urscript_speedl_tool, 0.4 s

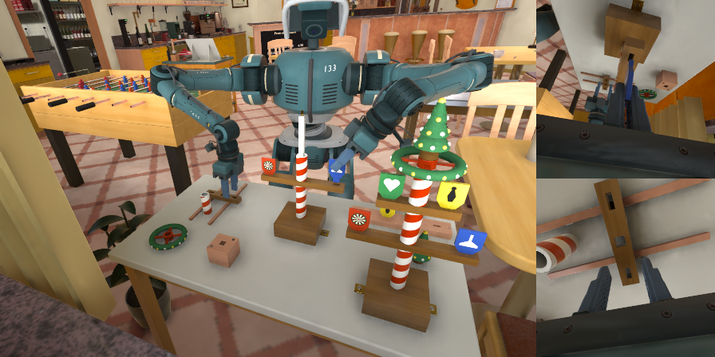R -151 501 814, -7 100 3, 43 1 90, 40. L 151 328 630, -54 81 23, -39 0 -92, 5. Base. Camera 550, -3 49 87, 100 5 0

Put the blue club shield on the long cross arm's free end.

speedl(in_tool([0.000, 0.000, 0.000, 0.00, 0.00, 0.00]), a=5) # right
rq_move(161) # right
speedl(in_tool([0.021, -0.002, 0.022, -0.01, -0.06, 0.00]), a=5) # left
rq_move(255) # left
set_base([0.000, 0.000, 0.000])
